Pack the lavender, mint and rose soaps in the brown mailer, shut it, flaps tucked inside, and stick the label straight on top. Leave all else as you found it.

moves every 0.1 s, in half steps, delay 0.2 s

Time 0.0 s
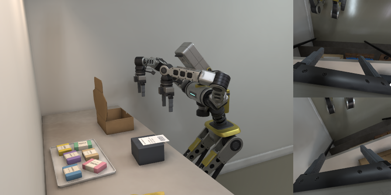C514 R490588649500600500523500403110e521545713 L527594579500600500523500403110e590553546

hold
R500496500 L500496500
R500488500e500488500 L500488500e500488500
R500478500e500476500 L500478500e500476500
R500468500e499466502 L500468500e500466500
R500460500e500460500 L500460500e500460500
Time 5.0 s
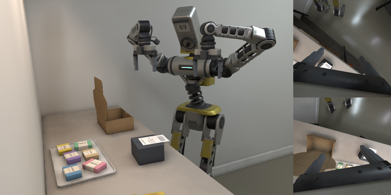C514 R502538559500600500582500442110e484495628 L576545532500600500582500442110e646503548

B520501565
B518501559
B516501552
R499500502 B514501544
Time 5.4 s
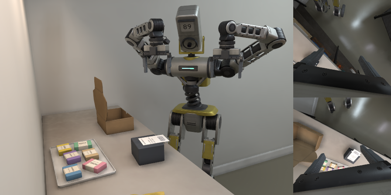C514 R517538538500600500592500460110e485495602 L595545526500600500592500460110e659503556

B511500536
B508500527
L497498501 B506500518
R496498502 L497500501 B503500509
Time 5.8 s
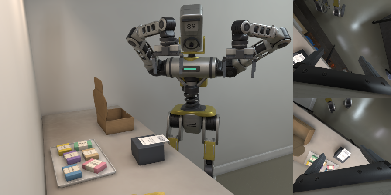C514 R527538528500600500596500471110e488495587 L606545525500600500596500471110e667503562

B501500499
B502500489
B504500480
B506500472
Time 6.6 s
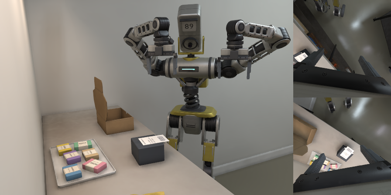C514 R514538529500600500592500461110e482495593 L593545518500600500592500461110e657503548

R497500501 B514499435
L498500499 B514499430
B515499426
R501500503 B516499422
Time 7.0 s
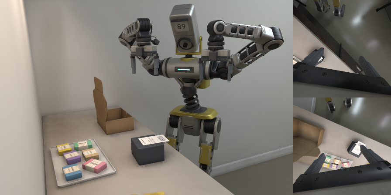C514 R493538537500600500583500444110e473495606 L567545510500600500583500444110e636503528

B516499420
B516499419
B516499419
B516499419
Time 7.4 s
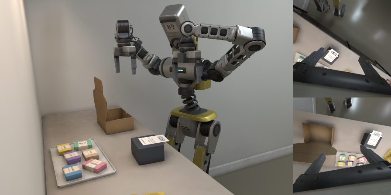C514 R469538552500600500567500426110e467495624 L535545509500600500567500426110e606503509

B516499421
B516499425
B515499429
B513499433
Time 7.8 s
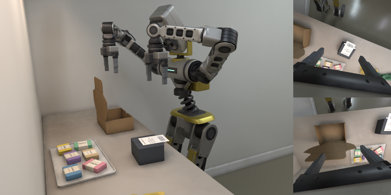C514 R450538572500600500547500412110e465495642 L504545514500600500547500412110e573503498

B512499439
B511499446
B509499453
L501500498 B508500461
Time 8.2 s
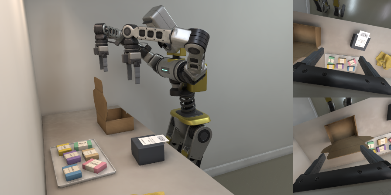C514 R439538591500600500530500405110e467495657 L481545524500600500530500405110e546503495

B506500469
B504500478
R501500498 B503500487
R501500498 L503500499
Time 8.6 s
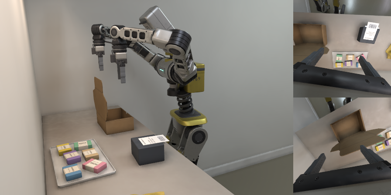C514 R435538602500600500520500402110e469495665 L470545531500600500520500402110e531503495

hold
hold
hold
hold
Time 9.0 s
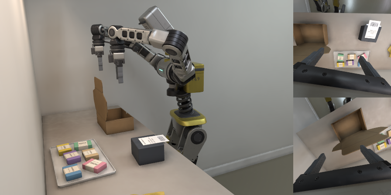C514 R434538602500600500520500402110e469495665 L469545531500600500519500402110e530503495

hold
hold
R496500502498508499460 L492510497500492500484
R490500508495516497460 L480522494500480500500
R484500513492528494460 L465538488500464500500
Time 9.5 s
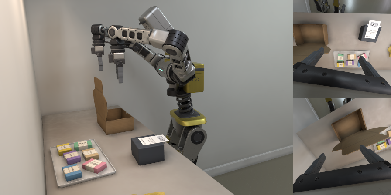C514 R434538602500600500517500402108e469495665 L469545531500600500522500402108e530503495

R478502519490538493460 L454552485500452500500
R472504522488544492462 L446562483500446500500e462518503
R469506524487546491500 L444566483500442500500e457524502
R465512529488548489500 L442566482500440500500e454534500
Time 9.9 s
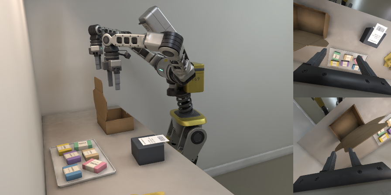C514 R430539606504600492491492401030e467497669 L459556528500600500552500415094e524505496

R461516532489548488500 L442564482499440502500
R458520532490548486500 L443564480499442502500
R457524534490546483500 L443564480499442502500
R455530537491546482500 L442566482500440500500e453536511
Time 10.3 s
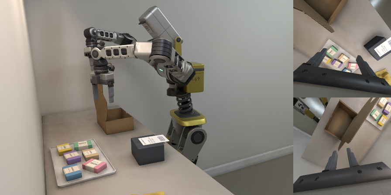C514 R421542613508598481455486412030e465501675 L447570524500600500584500446094e513511497

R451534539492546483500 L442566482502440501500e451538515
R449536538492546483500 L443566480500442500500
R449538538492544480500 L443562480499442502500
R451538536492542480500 L444560483499444502500
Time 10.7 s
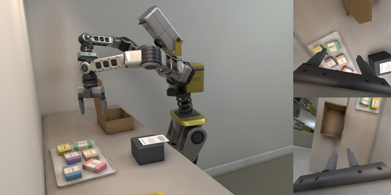C514 R411549621513595471426489434030e462508679 L434585520501600500599499488094e503518502

R455536534495538482500 L448556484499448502500
R466526525496530485500 L462544488499460502500
R480516515497520491500 L477528491501474503500
R491508506 L489512495502488501500
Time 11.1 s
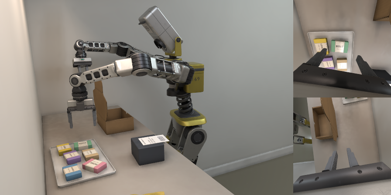C514 R401556628516591462410498457030e458515678 L423597517500600500597500526094e493526508

R498502503501502498500
R500500500
hold
L500502500500500500491
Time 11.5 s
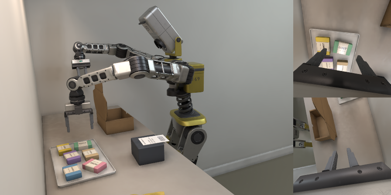C514 R400557630517591461408501461030e458517678 L422598516500600501595500531094e492527509

L501516503
L502534504e498520496
L502550504e496532495
L502560504
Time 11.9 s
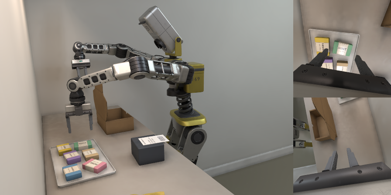C514 R400557629517591461408500461030e458516677 L422602517500600501595500531085e492529508

L502558504
L501548503
L500536500
L500526500
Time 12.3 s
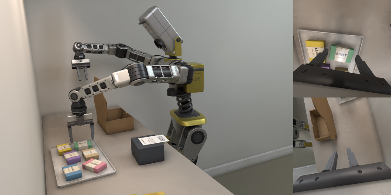C514 R400557629517591461408500461030e458516678 L422614517500600501595500531085e490536509

L500514500
hold
hold
L500498500500498500488
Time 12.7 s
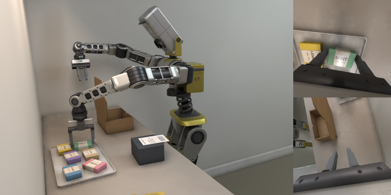C514 R400557629517591461408500461030e458516678 L422617517500600501595500531085e490538509

hold
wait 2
L500498500
L500488500
L500472500500500500490
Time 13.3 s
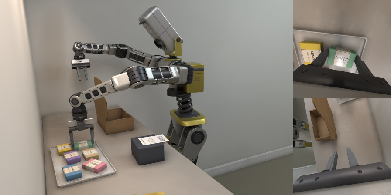C514 R400557629517591461408500461030e458516678 L422617517500600501595500532079e490538509

L506452502
L519438504
L546438507
L574446512
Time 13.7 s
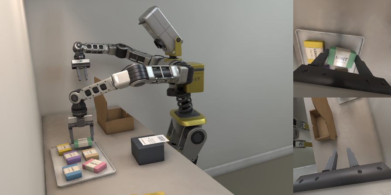C514 R400557629517591461408500461030e458516678 L423610518500600501595500532079e493532506

L594454519498498499500
L606458527
L608460533501496498500e581486454
L605460541501496498500e575492462
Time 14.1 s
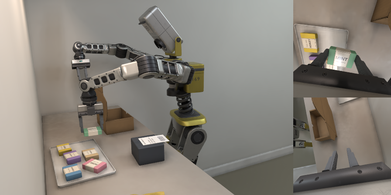C514 R400557629517591461408500461030e458516677 L440598521499600500595501533079e508524495

Re503492499 L596462554e557488476
L587466567501498498500e537484489
L568474585501496498500
L546482599499496497500
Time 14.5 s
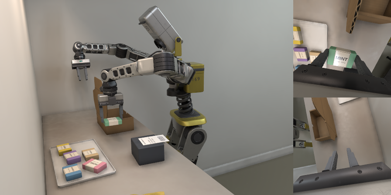C514 R400557629517591461408500461030e458515677 L462590531499600500594501534079e521521489

L517490609499496497500
L492498614e418466563
L472508614502498501500e408472577
L459514613502498501500e408484585
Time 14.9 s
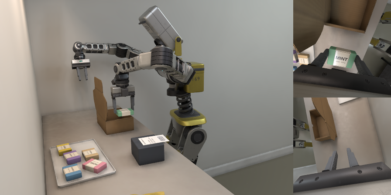C514 R400557629517591461408500461030e458516677 L470587552500600499593500537079e509515498

L450518609e412496592
L442520606502498501500
L439522603
L439522603
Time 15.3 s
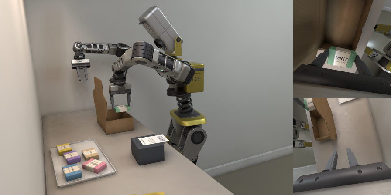C514 R400557629517591461408500461030e458516677 L461590576500600500592500538079e491513518

L440524597
L442522588
L453518568
L469512544
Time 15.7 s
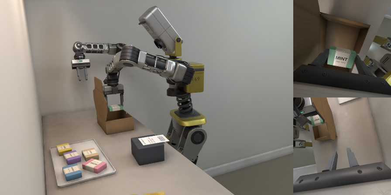C514 R400557629517591461408500461030e458516677 L449595597500600500592500539079e479519539

L484506520
L494502505500498500500
hold
hold
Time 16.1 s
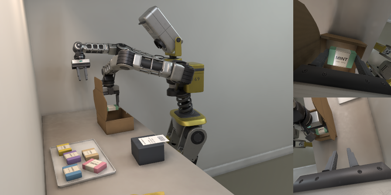C514 R400557629517591461408500461030e458516677 L443597606500600500592500539079e477522545

L501516498
L501536498
L502560497e493522507
L501572498
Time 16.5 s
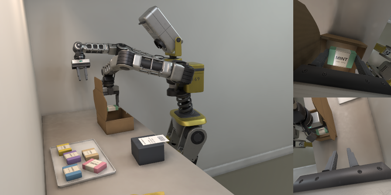C514 R400557629517591461408500461030e458516677 L443599606500600500592500540079e476524545

L500566500
L502552501
L500534500
L500520500
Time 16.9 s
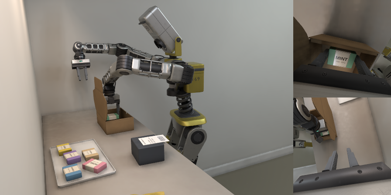C514 R400557629517591461408500461030e458516677 L444613605500600500592500540079e475530547

L500508500
L500502500
hold
hold
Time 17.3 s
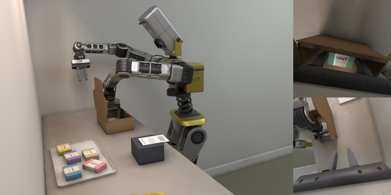C514 R400557629517591461408500461030e458516677 L444617605500600500592500540079e474532548

L500500500500500500514
hold
hold
hold
L500494500
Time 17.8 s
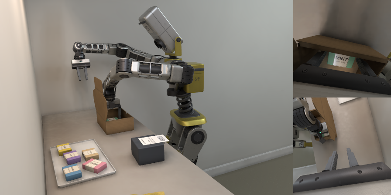C514 R400557629517591461408500461030e458516677 L444617605500600500592500540093e474532547

L500482500
L501460498
L505434493500502500500
L516422477499504502500
L532428454499508502500
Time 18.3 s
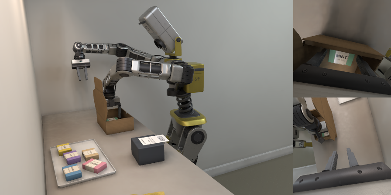C514 R400557629517591461408500461030e458516677 L444611605500600500592500540093e475527545

L548444431499514502500
L560460410496518502500
L566472397495522504500e558462402
L567476393495524504500e569470400
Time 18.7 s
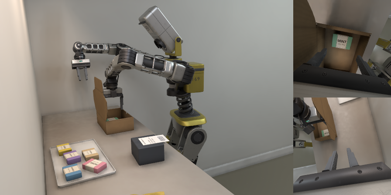C514 R400557629517591461408500461030e458516677 L452597593498600499595502532093e483517529

L563478391495526504500e578482401
L558482387493530503500e588494400
L549484383492536504500e597506404
L541488377491540503500e607522408
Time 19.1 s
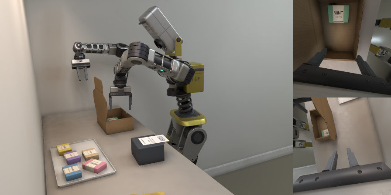C514 R400557629517591461408500461030e458516677 L465591570493600497599507514093e500512507

L523492375489544505500e610530421
L504498374487546505500
L481504375485550504500e583556450
L457510378485550504500e560556466
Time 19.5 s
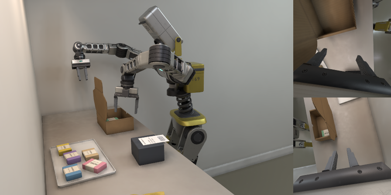C514 R400557629517591461408500461030e458516677 L472589544487599493598511483093e523519490

L438514385485548504500
L422516395483544503500
L412518403483540503500
L403520411485538504500
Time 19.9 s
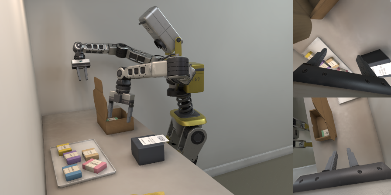C514 R400557629517591461408500461030e458516677 L462591519481598489585511448093e531527485

L398518415485536504500e444496517
L393518419486532503500
L394516425486528503500
L398516430489524502500
